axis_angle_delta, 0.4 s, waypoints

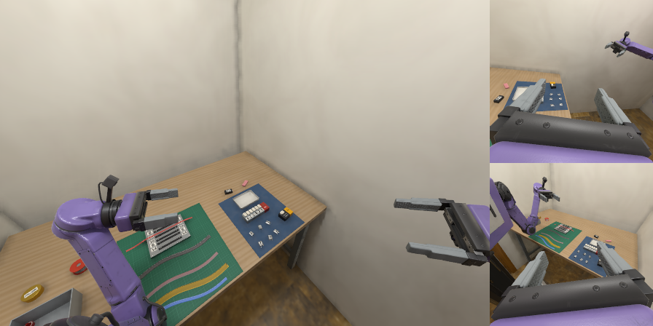R 464 -239 402, 7 95 -30, 97 0 23, 94. L 364 324 360, 61 -78 -14, -78 -63 7, 94. Base. Head 19 34. Camera 132 28 717, 78 27 -56, 33 -94 0

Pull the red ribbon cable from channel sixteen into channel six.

right position: 0.2 0.1 -0.1; rotation: -0.78 0.56 0.28 0.1
left position: 0.0 0.2 0.0; rotation: -0.63 0.73 -0.27 0.1
base: 3.1 0.3 11.6
